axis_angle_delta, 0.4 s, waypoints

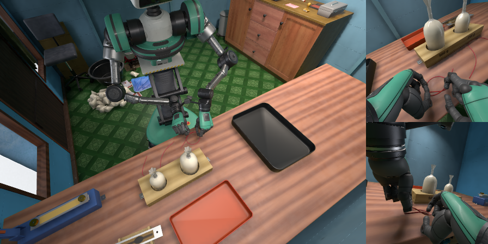R 521 5 17, 70 25 -67, 70 -41 58, 3, tips 17 34 106, 18 61 108, 6 44 72, -10 40 65, -22 40 58. L 531 54 25, -9 -31 -95, -100 0 9, 0, tips 18 -41 107, 20 -51 109, 7 -45 63, -10 -43 56, -22 -42 51. Base. Camera 1000 -140 796, -59 15 -80, 31 95 -5

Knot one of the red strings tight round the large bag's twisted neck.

right position: 0.0 -0.4 0.3; rotation: 0.00 0.01 1.00 3.5; gripper: 0.5; thumb: 0.0 -0.1 0.0; index: 0.0 0.0 0.0; middle: 0.0 0.0 0.2; ring: 0.0 0.0 0.1; little: 0.1 -0.1 0.1
left position: 0.0 0.0 0.0; thumb: 0.0 -1.0 -0.6; index: 0.1 0.9 -0.6; middle: 0.0 0.0 0.1; ring: 0.0 0.0 0.0; little: 0.0 0.0 0.0
base: 0.0 0.0 0.0
